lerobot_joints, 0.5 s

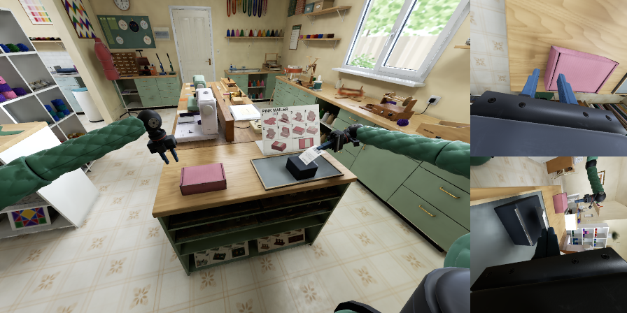R joints 77 77 -91 75 -19 88 -15, 708 -627 153, -2 94 -34, -1 34 94, 0. L joints 77 40 -75 100 87 -89 55, 798 126 151, -1 -18 -98, -6 -98 18, 36. Torso joints 681. Base. Head -14 36. Camera 148 -26 615, 78 -19 -60, -24 -97 0
{"right_j1.pos": 77.0, "right_j2.pos": 77.4, "right_j3.pos": -91.2, "right_j4.pos": 75.2, "right_j5.pos": -19.4, "right_j6.pos": 88.0, "right_j7.pos": -15.1, "right_grip.pos": 0, "left_j1.pos": 76.6, "left_j2.pos": 40.5, "left_j3.pos": -74.9, "left_j4.pos": 100.3, "left_j5.pos": 86.6, "left_j6.pos": -89.2, "left_j7.pos": 54.7, "left_grip.pos": 33, "t1.pos": 680.9, "forward.pos": 0.0, "left.pos": 0.0, "turn_left.pos": 0.0, "pan.pos": -14.0, "tilt.pos": 36.1}

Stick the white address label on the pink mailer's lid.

{"right_j1.pos": 79.0, "right_j2.pos": 77.5, "right_j3.pos": -92.8, "right_j4.pos": 74.8, "right_j5.pos": -15.6, "right_j6.pos": 89.7, "right_j7.pos": -14.5, "right_grip.pos": 0, "left_j1.pos": 76.6, "left_j2.pos": 40.4, "left_j3.pos": -74.9, "left_j4.pos": 100.2, "left_j5.pos": 86.6, "left_j6.pos": -89.2, "left_j7.pos": 54.7, "left_grip.pos": 33, "t1.pos": 680.8, "forward.pos": 0.0, "left.pos": 0.0, "turn_left.pos": 0.0, "pan.pos": -14.1, "tilt.pos": 35.9}
